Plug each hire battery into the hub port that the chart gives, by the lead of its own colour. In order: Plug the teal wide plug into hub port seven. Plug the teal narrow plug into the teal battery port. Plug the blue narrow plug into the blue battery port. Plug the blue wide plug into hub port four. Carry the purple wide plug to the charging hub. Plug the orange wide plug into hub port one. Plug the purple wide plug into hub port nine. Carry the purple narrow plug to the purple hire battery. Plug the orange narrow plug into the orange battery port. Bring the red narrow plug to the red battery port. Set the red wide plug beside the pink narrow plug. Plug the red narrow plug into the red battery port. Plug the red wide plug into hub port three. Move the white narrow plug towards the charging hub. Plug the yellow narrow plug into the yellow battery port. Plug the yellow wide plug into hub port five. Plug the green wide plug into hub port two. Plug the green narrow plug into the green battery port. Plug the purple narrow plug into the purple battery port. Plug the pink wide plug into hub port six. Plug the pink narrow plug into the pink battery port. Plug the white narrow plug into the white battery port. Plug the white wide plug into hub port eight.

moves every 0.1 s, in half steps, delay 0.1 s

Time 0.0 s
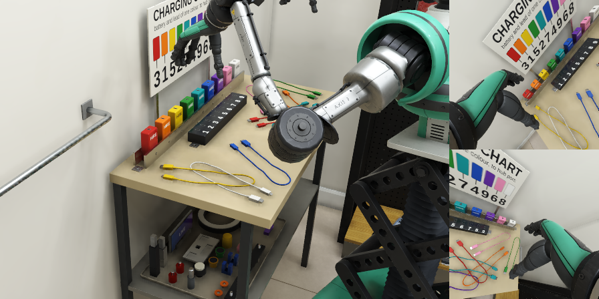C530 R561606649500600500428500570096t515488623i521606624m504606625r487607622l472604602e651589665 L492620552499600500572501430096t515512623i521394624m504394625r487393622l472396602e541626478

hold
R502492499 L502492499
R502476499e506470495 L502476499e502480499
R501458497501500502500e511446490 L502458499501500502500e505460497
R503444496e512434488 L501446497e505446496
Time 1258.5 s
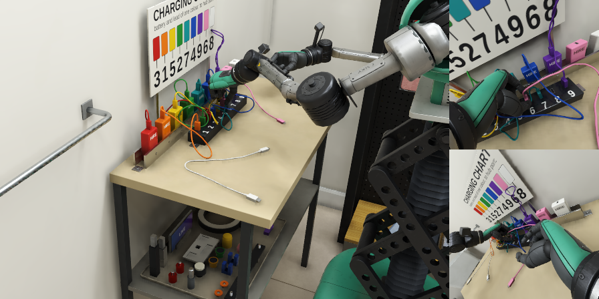C530 R550662654461521411408500540014t515526624i515567625m507543574r490540566l479539559e667647652 L505674623497595530591515461003t515468624i517444625m507455563r490457556l478458551e561625520

L492518497497500497500
L493520499
L492520501497500497500e496496506
L493520499
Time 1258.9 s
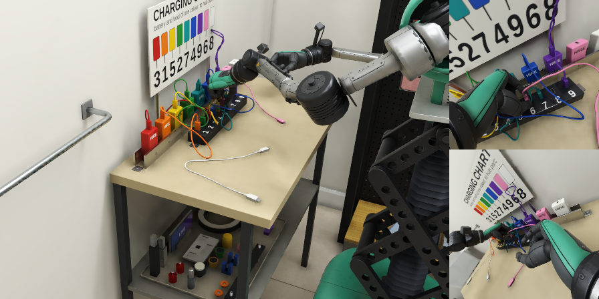C530 R550661654461521411408500540014t515526624i515567625m507543574r490540566l479539559e667646652 L505674623499596529591514460003t516468624i517444625m507455563r490457556l478458551e560625520

hold
hold
hold
hold
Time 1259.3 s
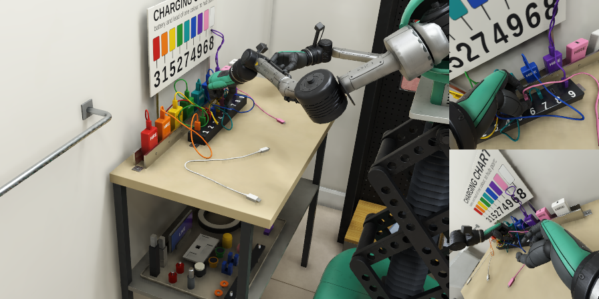C530 R550662654461521411408500540014t515526624i515567625m507543574r490540566l479539559e667647652 L504674623499596529591513460004t516468624i517444625m507455563r490457556l478458551e559624521

hold
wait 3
L494522496t504460481i507536479
L493524494t504460480i507536478
L494524496
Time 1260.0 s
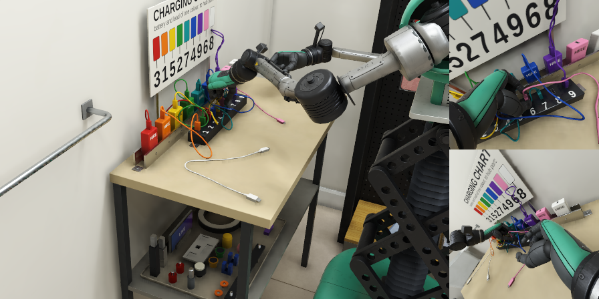C530 R550661654461521411408500540014t515526624i515567625m507543574r490540566l479539559e667647652 L504674623499596529591513460004t516468624i517444625m507455563r490457556l478458551e559624521

L495524498
L495526498
L495526493
hold
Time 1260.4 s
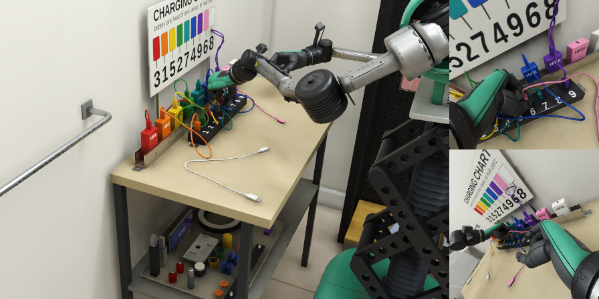C530 R551661654461521411408500540014t515526624i515567625m507543574r490540566l479539559e667647652 L504674623499596529591513460004t516468624i517444625m507455563r490457556l478458551e559624521

L496526495
hold
hold
hold
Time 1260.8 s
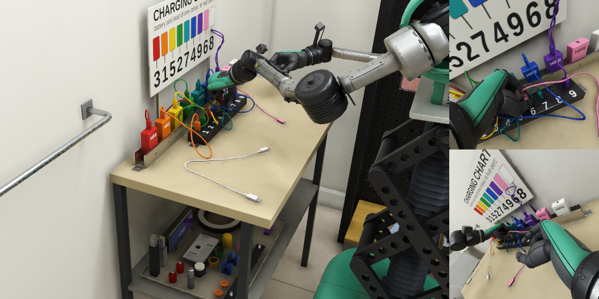C530 R551661654461521411408500540014t515526624i515567625m507543574r490540566l479539559e667647652 L504675623499596529591513460003t516468624i517444625m507455563r490457556l478458551e560624520

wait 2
L496526495t505456476i509539474
L494528496i509540473
L495530498t505455475
L496530500
L497530497
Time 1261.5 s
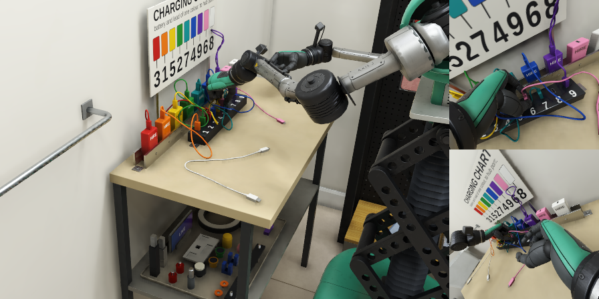C530 R551661654461521411408500540014t515526624i515567625m507543574r490540566l479539559e667647652 L504675623499596529591513460003t517468624i516444625m507455563r490457556l478458551e560624521

L495530493
hold
L496528495
hold
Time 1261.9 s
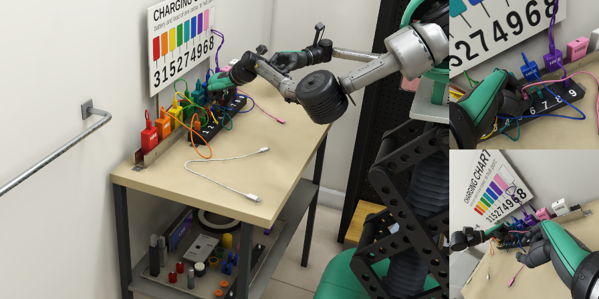C530 R551661654461521411408500540014t515526624i515567625m507543574r490540566l479539559e667647652 L504675623499596529591513460003t517467624i516444625m507455563r490457556l478458551e560624521

L495528498
hold
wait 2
L493528494
L495530493
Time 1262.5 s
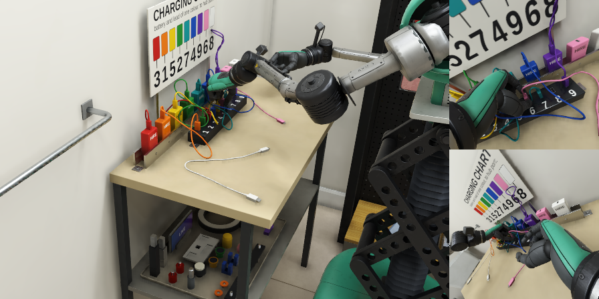C530 R551661654461521411408500540014t515526624i515567625m507543574r490540566l479539559e667647652 L504675623499596529591513460003t517467624i516444625m507455562r490457556l478458551e560624521

L494532496
L495532498
L495526498
L496524495
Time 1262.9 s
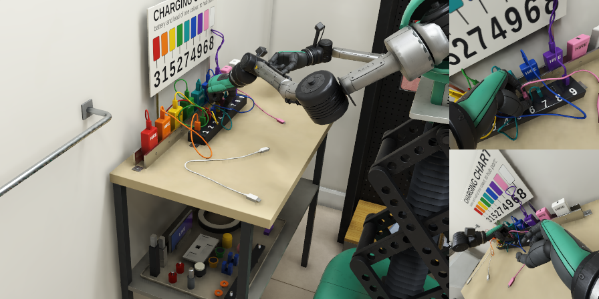C530 R551661654461521411408500540014t515526624i515567625m507543574r490540566l479539559e667647652 L504677623500596529591512460003t518467624i516443625m507455562r490457556l478458551e560625521

hold
L495524498
hold
hold
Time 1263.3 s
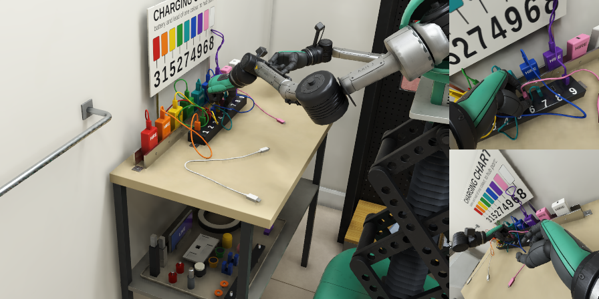C530 R551661654461521411408500540014t515526624i515567625m507543574r490540566l479539559e667647652 L504677623500596529591512460002t518466624i516443625m507455562r490457556l478458551e560625521

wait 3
L497516499t502461480i508538477
L499506498t502464483i508536480
L499500498500500500500t501466484i507534481
L500496500t501467486i507533483
Lt501468486i506532484
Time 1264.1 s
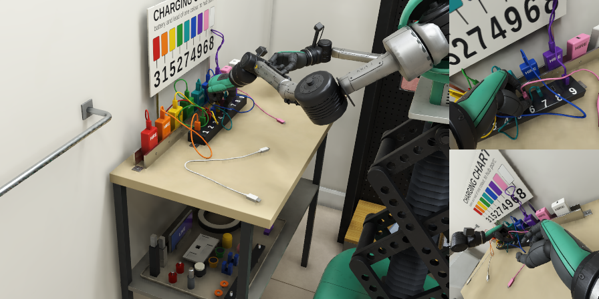C530 R550662655461521411408501540014t515526624i515567625m507543574r490540566l479539559e667647652 L504677623500596528591512460003t518467624i516443626m507455562r490457556l478458551e560625520

L500496500t501469486i506531484
Lt501469486
Lt501469487i506531484
Lt501470487i506531485
hold
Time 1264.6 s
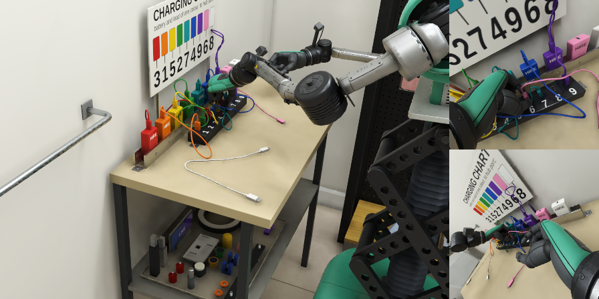C530 R550662655461521411408500540014t515526624i515567625m507543574r490540566l479539559e667647652 L504677623500596528591512460003t518467624i516442626m507455562r490457556l478458551e560625520

hold
hold
hold
L501496497
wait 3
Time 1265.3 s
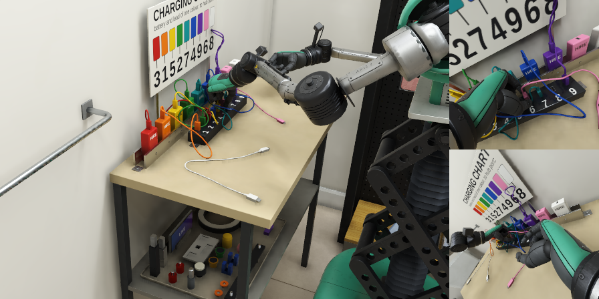C530 R550662655461521411408501540014t515526624i515567625m507543574r490540566l479539559e667647652 L504676623500596528591512460003t518467624i516442626m507455562r490457556l478458551e560625520

Lt500473489i505527487m499500501r500500501l500500501
Lt499486495i503514494m499501505r500502503l501501504
Lt498500499i500498498m499502509r500502506l501502506
Lt498506500i499492499m500501506r500502509l501502506
L499496498t497506500i498491499m500500504r500501508l500501503
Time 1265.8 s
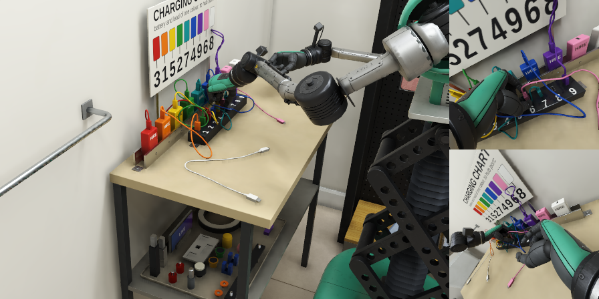C530 R550662655461521411408501540014t515526624i515567625m507543574r490540566l479539559e667647652 L505676623500596528591512460004t517467624i516441626m506456567r490459559l478459554e560625520

Lt498506500m500500504r500500506l500500502
L500502500t499502500i500498500m500500505r500499504l500500502
Lm500499505
Lm500499505
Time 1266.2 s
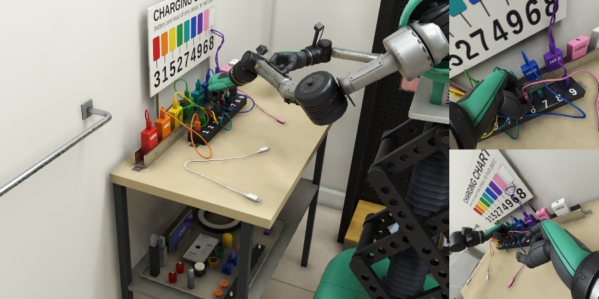C530 R550662655461521411408500540014t515526624i515567625m507543574r490540566l479539559e667647652 L504675622499596529591512460014t515474624i515433625m506457573r490460567l478460559e560625520

hold
L500498500r499500501
L501490502503500497500
L503482501505500496500
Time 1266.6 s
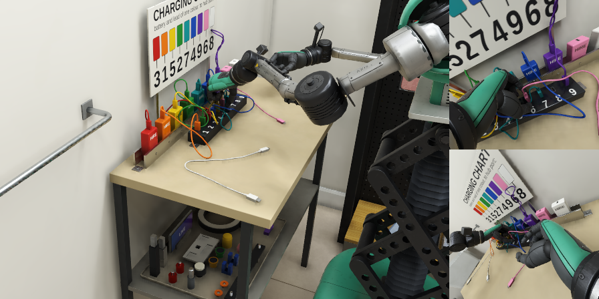C530 R550662655461521411408500540014t515526624i515567625m507543574r490540566l479539559e667647652 L505675622500596529591512460013t515473624i516433625m506456577r490460568l478460559e560624520

L503478501505500496500l501501500
L502482499m500500499r500500499
L502490499m500500498
Lr501500498
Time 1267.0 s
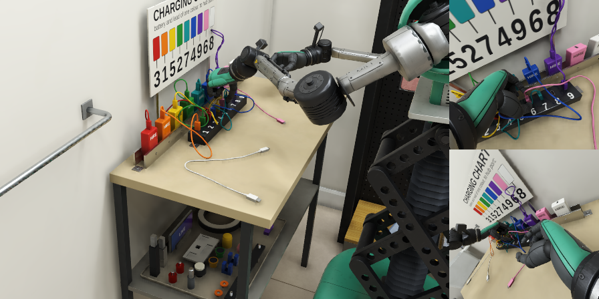C530 R550662655461521411408500540014t515526624i515567625m507543574r490540566l479539559e667647652 L505671623502595531591511460013t515473624i516433625m506456577r489460568l479461559e559624519

Lm500500498
Lr500500499
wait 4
L501502502
hold
hold
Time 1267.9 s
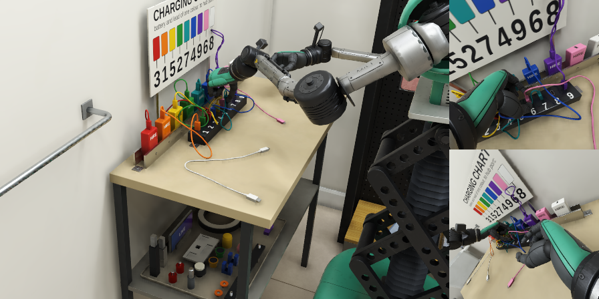C530 R550662655461521411408500540014t515526624i515567625m507543574r490540566l479539559e667647652 L505671623502595531591511460013t515473624i516434625m507456575r490460566l479461559e559624519

hold
L497498499498500495500t500496500i499503500
L496496500495500489500
Lt500496500
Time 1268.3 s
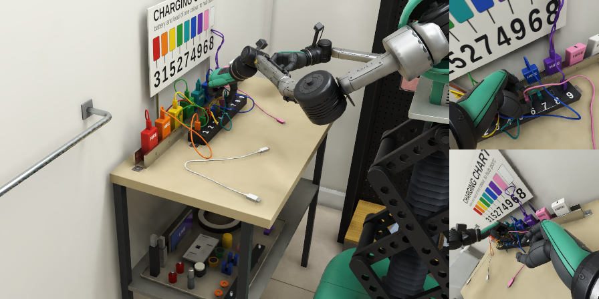C530 R550662655461521411408500540014t515526624i515567625m507543574r490540566l479539559e667647652 L505672623503595530591509460012t515472624i515434625m507456575r490460566l479461559e559623519

L498498501t500496500i500503500
Li500503500
Lt500496500i500503500
Lt500496500i500504500
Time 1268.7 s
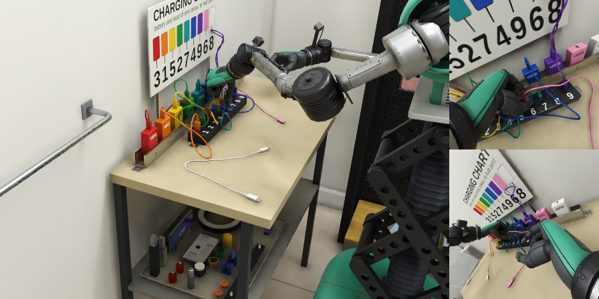C530 R550662655461521411408500540014t515526624i515567625m507543574r490540566l479539559e667647652 L505671623507595529592506460006t515468624i515438625m507456574r490460566l479461559e559622521

Lt500501500
Lt500501500
Lt501492498i501506498m500500499r500500499
Lm500500498r500500498l500499499
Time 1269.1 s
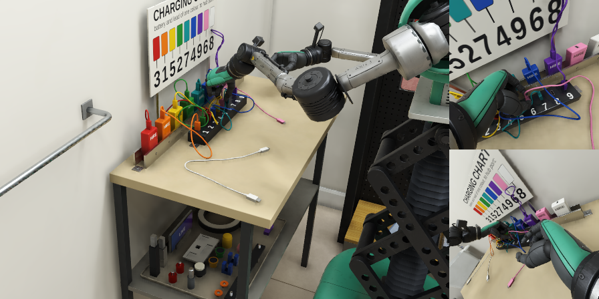C530 R550662655461521411408500540014t515526624i515567625m507543574r490540566l479539559e667647652 L505671623506595529592506460004t515468625i516440625m507456574r490460566l479461559e559622521

Li501505498m500500497l500499498
Lt500493498r500499498
Lr500499498
Lm500501499l500500499
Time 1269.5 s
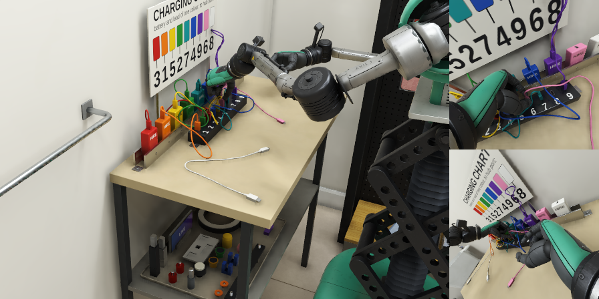C530 R550662655461521411408500540014t515526624i515567625m507543574r490540566l479539559e667647652 L505671623506595529592506460000t516463624i516443624m507456571r490459564l479460557e558622520

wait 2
L499508498
L498514496
L498516496
L499520498
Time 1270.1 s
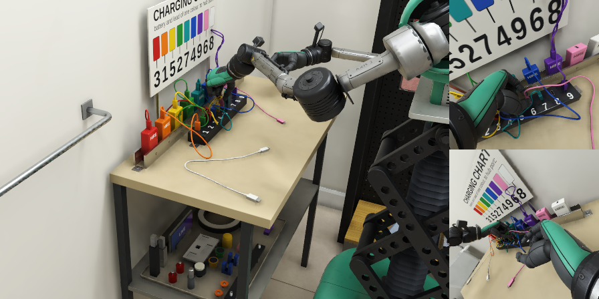C530 R550662655461521411408500540014t515526624i515567625m507543574r490540566l479539559e667647652 L505671623506595530591507460000t516463624i516442624m507457571r490459563l478460557e559623520

L501520497
L502522495e499498498
Lt500494498i501506498e500498500
L501522497
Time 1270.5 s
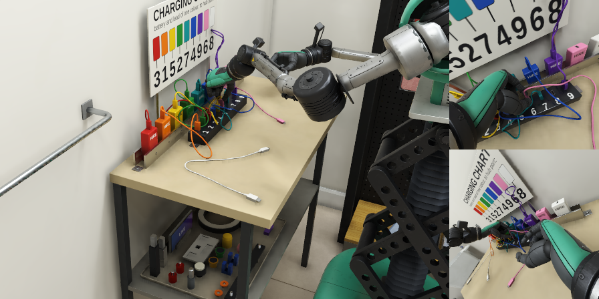C530 R550662655461521411408500540014t515526624i515567625m507543574r490540566l479539559e667647652 L505671623506595530591507460000t516462624i516442624m507457571r490459563l478460557e559622520

Lt500492498i501508498m500500499r500500499l501500499
L501522497t500496499i500505499
hold
hold
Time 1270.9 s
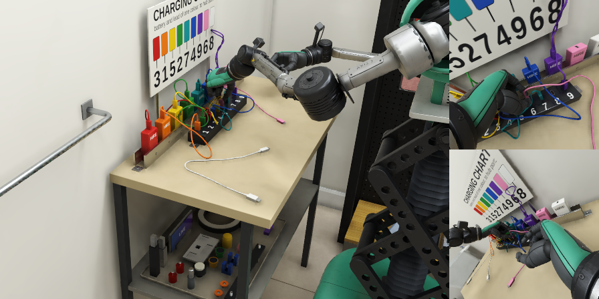C530 R550662654461521411408500540014t515526624i515567625m507543574r490540566l479539559e667646652 L505672623506595530591507460000t516463624i516442624m507457570r490459562l479460556e559622520

hold
L500524496
L499528494
L500528496
L501530497
L500530496
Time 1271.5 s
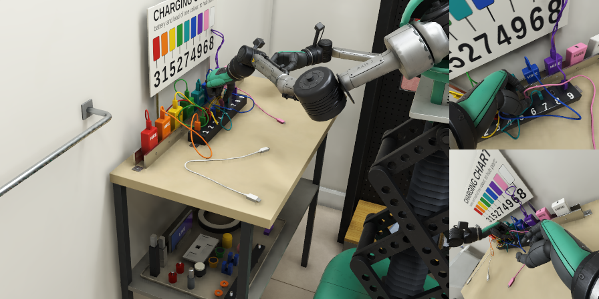C530 R550661654461521411408500540014t515526624i515567625m507543574r490540566l479539559e667646652 L505672623505595531591508460000t516463624i516443624m507457570r490459562l479460556e559622520

L501530493
hold
L500532496
hold
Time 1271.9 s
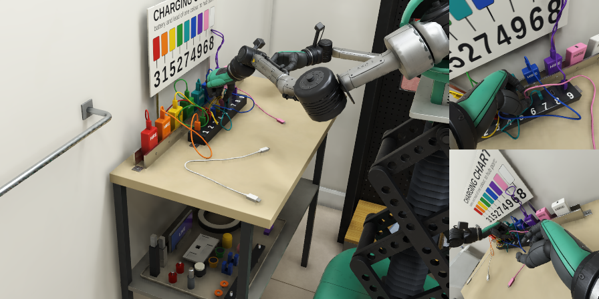C530 R550662654461521411408500540014t515526624i515567625m507543574r490540566l479539559e667646652 L505672623505595531591508460000t516464624i516443624m507457570r490459562l479460556e559622520

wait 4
L499532494
hold
L499534494
L500534496
L501534493
hold
L501536493
hold
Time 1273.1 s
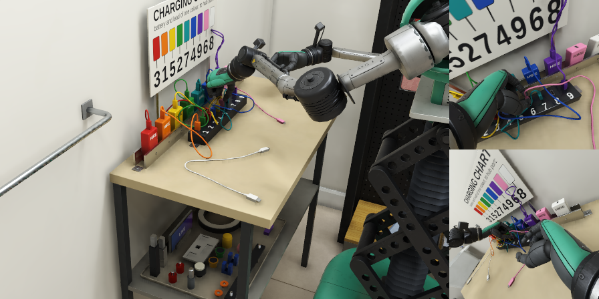C530 R550661654461521411408500540014t515526624i515567625m507543574r490540566l479539559e667646652 L505672623505595531591508460000t516464624i517443624m507457570r490459562l479460556e559622520

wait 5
L500524496497500497500
L501514497
L502504499499498498500
L502498499500498500500r500500501l500500501
